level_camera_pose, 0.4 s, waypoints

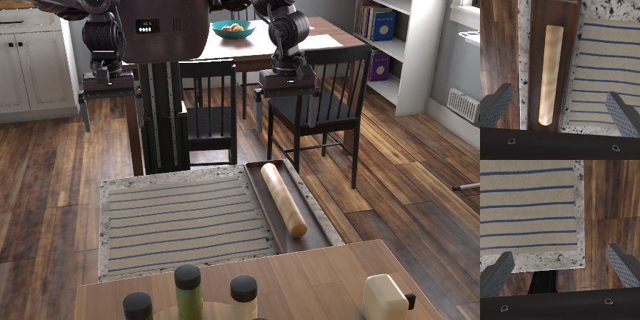R -299 480 1089, 0 100 0, -97 0 -23, 110. L 96 456 1025, 0 100 0, -97 0 -23, 110. Base. Camera 727, 0 47 88, 100 1 0
R425620522500600500403500477110 L524614506500600500403500477110 B500500500

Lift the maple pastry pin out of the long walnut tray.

R425620523 L524614507 B514494492
